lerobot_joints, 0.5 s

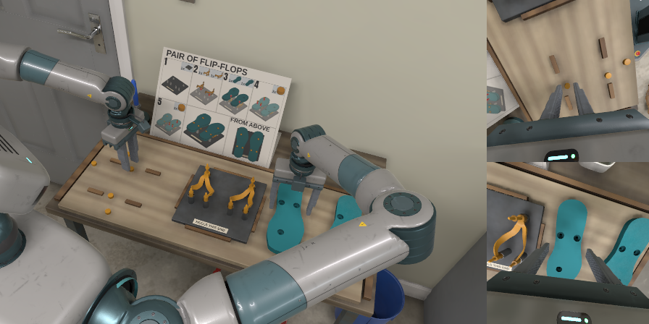R joints 105 44 -119 98 -81 71 -146, 627 -294 65, 0 0 -100, 27 -96 0, 94. L joints 97 41 -106 114 -90 77 -20, 552 196 56, 0 0 -100, -100 3 0, 30. Torso joints 644. Base. Camera -87 -398 978, 64 24 -73, 43 -90 9
{"right_j1.pos": 105.2, "right_j2.pos": 44.0, "right_j3.pos": -118.6, "right_j4.pos": 97.9, "right_j5.pos": -81.3, "right_j6.pos": 70.9, "right_j7.pos": -146.2, "right_grip.pos": 74, "left_j1.pos": 97.1, "left_j2.pos": 41.1, "left_j3.pos": -106.4, "left_j4.pos": 113.6, "left_j5.pos": -90.2, "left_j6.pos": 77.0, "left_j7.pos": -19.7, "left_grip.pos": 23, "t1.pos": 643.9, "forward.pos": 0.0, "left.pos": 0.0, "turn_left.pos": 0.0}

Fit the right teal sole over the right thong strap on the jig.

{"right_j1.pos": 102.8, "right_j2.pos": 43.6, "right_j3.pos": -118.9, "right_j4.pos": 97.1, "right_j5.pos": -83.0, "right_j6.pos": 69.1, "right_j7.pos": -146.5, "right_grip.pos": 74, "left_j1.pos": 97.1, "left_j2.pos": 41.1, "left_j3.pos": -106.4, "left_j4.pos": 113.6, "left_j5.pos": -90.2, "left_j6.pos": 77.0, "left_j7.pos": -19.7, "left_grip.pos": 23, "t1.pos": 643.9, "forward.pos": -0.1, "left.pos": 0.1, "turn_left.pos": 0.0}
